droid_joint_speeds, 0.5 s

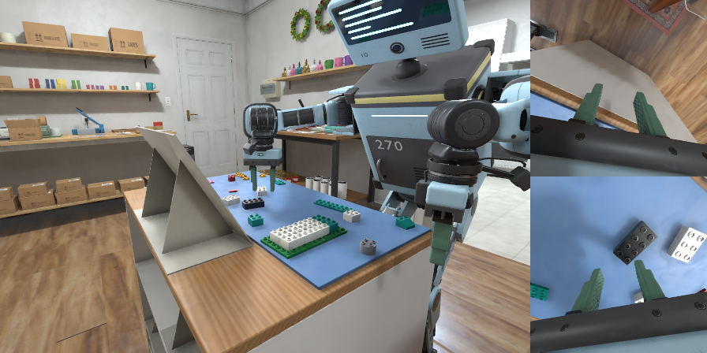R joints 112 45 -78 102 -97 95 16, 529 -228 68, 0 0 -100, 64 -77 0, 45. L joints 126 50 -97 100 -89 85 -27, 539 272 69, 1 0 -100, 97 23 1, 45. Torso joints 318. Base. Camera 1013 414 304, -59 -77 -24, -79 61 -2

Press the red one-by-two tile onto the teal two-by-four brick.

[-0.04, 0.46, 0.04, -0.11, 0.03, -0.06, -1.26, 0.59, 0.00, 0.00, 0.00, 0.00, 0.00, 0.00, 0.00, 0.59, -0.001, 0.000, 0.000, 0.000]
